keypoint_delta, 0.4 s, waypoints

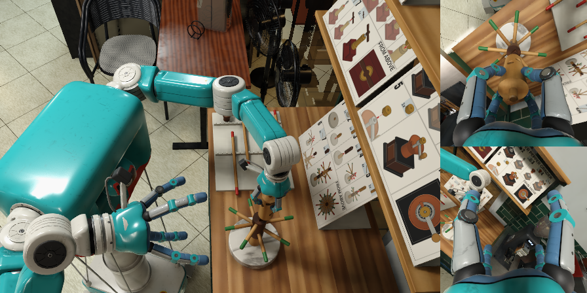R -37 565 282, 92 24 31, 30 8 -95, 126, tips 0 -73 123, 72 0 123, 0 72 123, -72 0 123. L 157 887 505, 0 100 1, -30 0 96, 37, tips 0 25 123, 26 0 123, 0 -26 123, -25 0 123. Base. Camera 2054, 2 79 61, 100 -2 0

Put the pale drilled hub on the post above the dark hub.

R500500500 L496509503503499485494499514t500483492i475500488m500524488r523500489 B500500500
